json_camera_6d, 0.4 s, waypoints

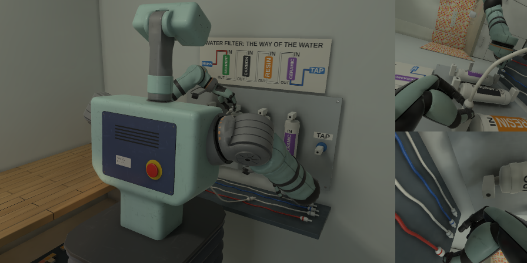R 336 236 1222, 32 93 -16, 78 -16 61, 27, tips 12 12 104, 13 67 106, 5 36 62. L 142 -95 1329, 39 75 54, -84 5 54, 2, tips 15 -29 104, 14 -51 105, 6 -38 52. Camera 1433, 1 -96 -28
{"right": {"position": [0.336, 0.236, 1.222], "rotation": [-0.539, 0.320, 0.779, 0.780, -0.160, 0.605], "gripper": 0.027, "thumb": [0.012, 0.012, 0.104], "index": [0.013, 0.067, 0.106], "middle": [0.005, 0.036, 0.062]}, "left": {"position": [0.142, -0.095, 1.329], "rotation": [-0.383, 0.661, -0.645, -0.838, 0.046, 0.544], "gripper": 0.002, "thumb": [0.015, -0.029, 0.104], "index": [0.014, -0.051, 0.105], "middle": [0.006, -0.038, 0.052]}}

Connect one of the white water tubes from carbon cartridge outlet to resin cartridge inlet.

{"right": {"position": [0.336, 0.236, 1.223], "rotation": [-0.540, 0.320, 0.779, 0.779, -0.159, 0.606], "gripper": 0.027, "thumb": [0.013, 0.012, 0.104], "index": [0.013, 0.067, 0.106], "middle": [0.005, 0.036, 0.062]}, "left": {"position": [0.145, -0.095, 1.337], "rotation": [-0.374, 0.662, -0.649, -0.844, 0.048, 0.535], "gripper": 0.000, "thumb": [0.017, -0.062, 0.086], "index": [0.020, -0.018, 0.085], "middle": [0.006, -0.038, 0.052]}}
